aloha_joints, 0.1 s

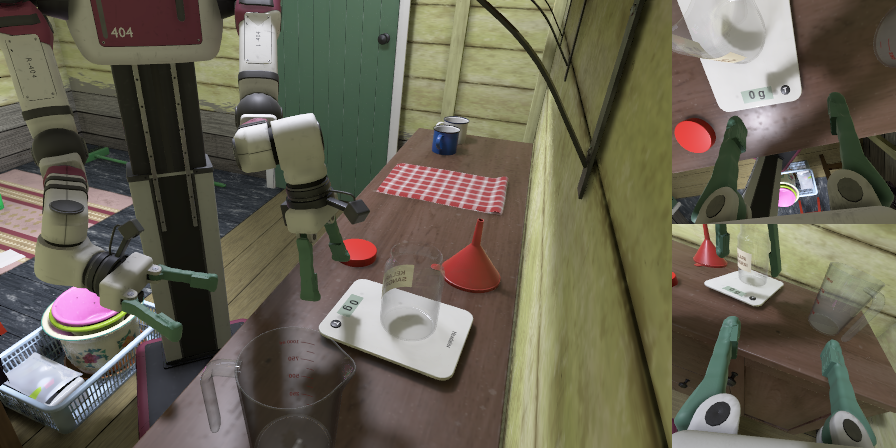R joints 13 -4 76 70 -52 100, 509 -15 87, 54 80 -24, 83 -56 0, 100. L joints 38 -7 66 -12 -96 57, 535 184 113, 15 15 -98, 70 -71 0, 100. Torso joints 861. Camera 1075 -31 518, -81 34 -48, 38 92 2
[0.658, -0.117, 1.160, -0.217, -1.672, 0.989, 1.00, 0.226, -0.071, 1.335, 1.216, -0.912, 1.740, 1.00, 0.861]

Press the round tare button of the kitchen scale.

done
